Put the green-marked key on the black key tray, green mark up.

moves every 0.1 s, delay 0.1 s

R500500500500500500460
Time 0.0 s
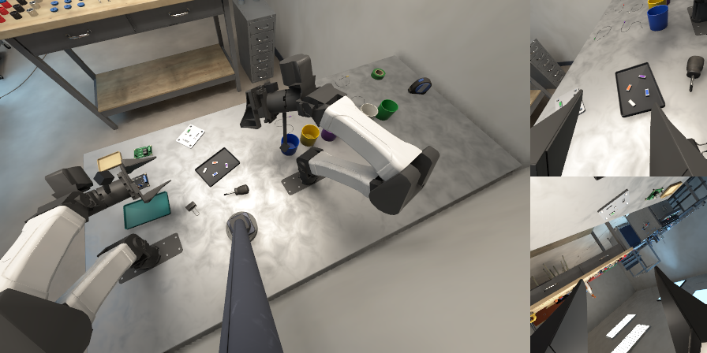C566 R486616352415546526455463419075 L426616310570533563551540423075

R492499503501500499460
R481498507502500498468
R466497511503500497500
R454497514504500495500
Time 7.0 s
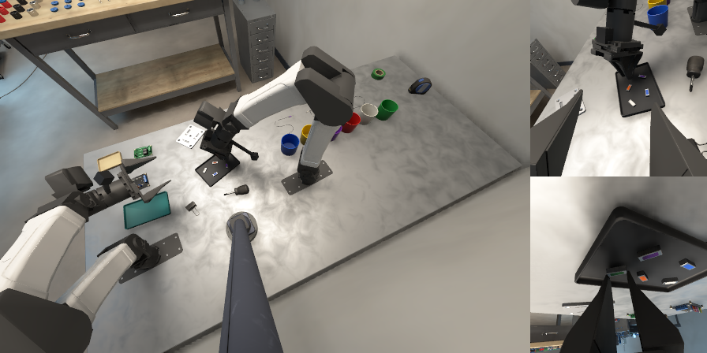C566 R459655342452587504494501400019 L426616310570533563551540423075

R497503500
hold
hold
R499503500500500499513
hold
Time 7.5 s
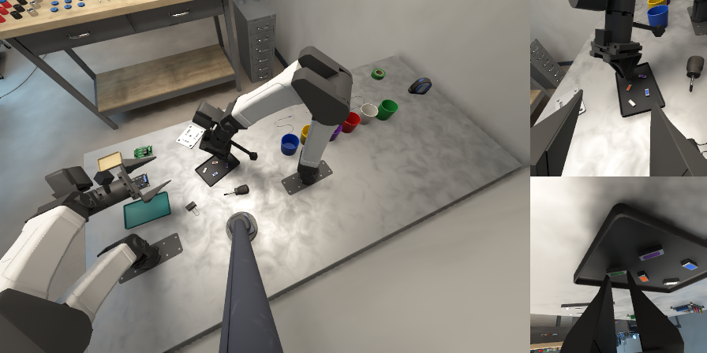C566 R458655342452587504494501400019 L426616310570533563551540423075

hold
hold
R500499500500500501500
R501492499501500503500
R502480498501500504500
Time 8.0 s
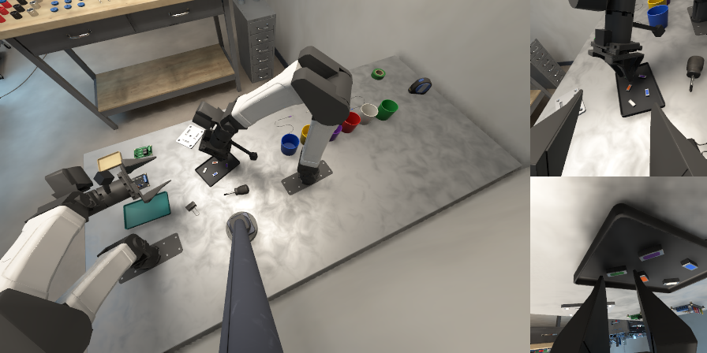C566 R458655342452587504494501400032 L426616310570533563551540423075

R501468501
R505461500
R509457499500499500500
R514459498
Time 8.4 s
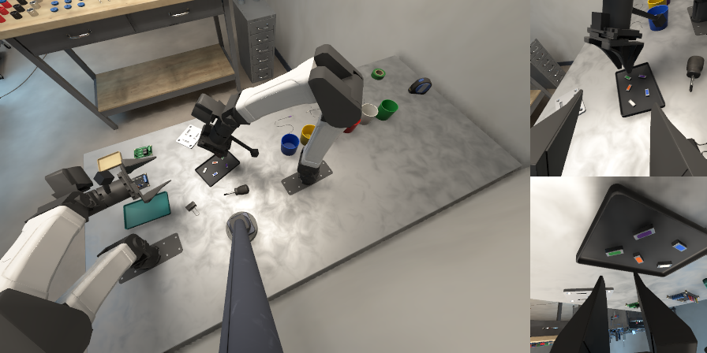C566 R459646342450586504494501400032 L426616310570533563551540423075

R515466499500499500500
R512476500
R506486500
hold
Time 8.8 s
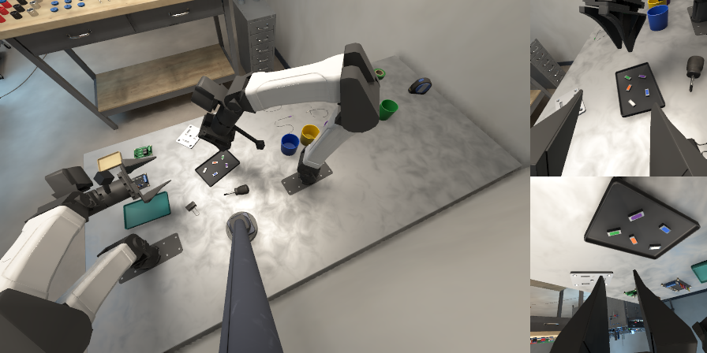C566 R465634342451587504494501400032 L426616310570533563551540423075

hold
hold
hold
hold
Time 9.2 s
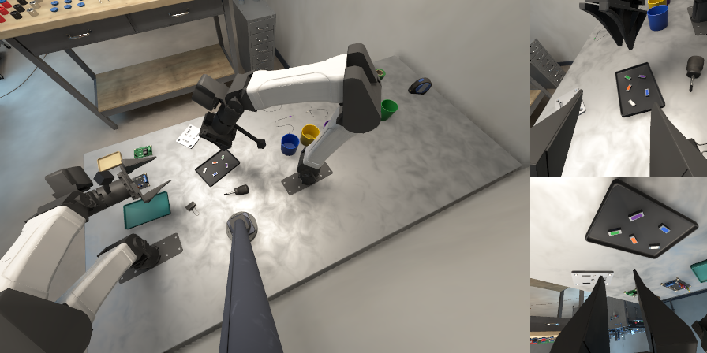C566 R465634342451587504494501400032 L426616310570533563551540423075

hold
hold
hold
hold
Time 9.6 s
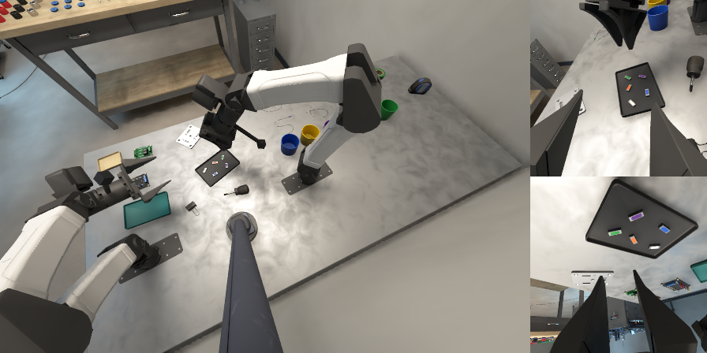C566 R465634342451587504494501400032 L426616310570533563551540423075

done
